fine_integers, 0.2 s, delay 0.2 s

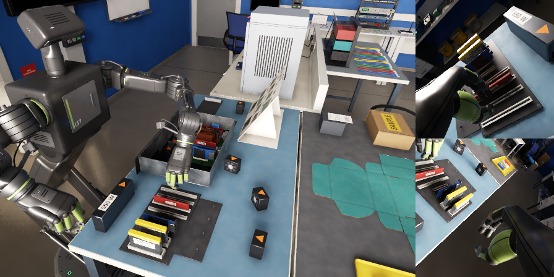R 350 -403 192, 1 0 -100, 96 26 1, 21, tips 15 28 124, 23 65 125, 6 64 125, -10 40 66, -22 39 59. L 483 -65 81, 0 3 -100, 0 100 3, 13, tips 15 -33 125, 24 -61 125, 6 -61 125, -10 -40 66, -21 -39 59. Base. Camera 789 -716 745, -24 80 -56, 95 30 3
34967,-40333,19233,19030,24895,111,2107,1522,2847,12409,2341,6470,12524,601,6437,12475,-980,4034,6588,-2162,3940,5909,48334,-6469,8067,15,-31381,-543,1321,1476,-3254,12450,2374,-6083,12523,638,-6067,12547,-963,-4007,6600,-2143,-3928,5946,0,0,0

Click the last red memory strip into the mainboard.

34954,-40325,19238,19028,24900,123,2113,1519,2803,12416,2342,6559,12529,553,6520,12479,-984,4071,6579,-2142,3943,5913,48425,-11150,6069,-15,-31414,-301,1326,1467,-3183,12483,2358,-6114,12543,636,-6061,12549,-965,-4007,6605,-2135,-3929,5888,4,12,0
